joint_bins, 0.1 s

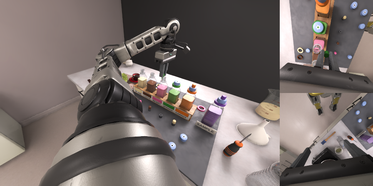R joints 137 26 -96 97 -47 99 -108, 340 -72 380, 0 0 -100, 0 100 0, 110. L joints -51 86 75 99 -88 114 -55, 318 510 232, 0 0 -100, -88 -47 0, 15. Torso joints 476. Base. Head 74 37. Camera 64 84 463, 22 77 -60, 96 -28 0

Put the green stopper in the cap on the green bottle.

128 128 128 128 128 128 128 255 127 142 124 120 134 123 147 0 128 128 128 128 128 128
